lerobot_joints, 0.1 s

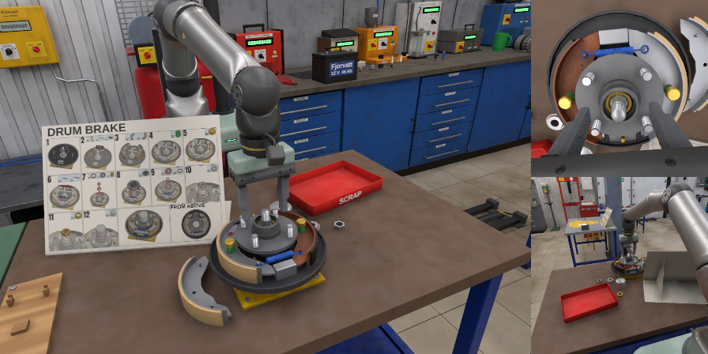R joints 10 55 23 62 -20 67 12, 710 18 144, 0 0 -100, 0 -100 0, 66. Torso joints 586. Camera 1232 -169 487, -84 31 -44, 37 93 -6
{"j1.pos": 9.5, "j2.pos": 55.0, "j3.pos": 22.5, "j4.pos": 61.5, "j5.pos": -20.0, "j6.pos": 66.9, "j7.pos": 11.8, "grip.pos": 60, "t1.pos": 586.1}

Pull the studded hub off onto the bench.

{"j1.pos": 9.5, "j2.pos": 55.2, "j3.pos": 22.5, "j4.pos": 61.6, "j5.pos": -20.0, "j6.pos": 66.7, "j7.pos": 11.7, "grip.pos": 60, "t1.pos": 586.0}
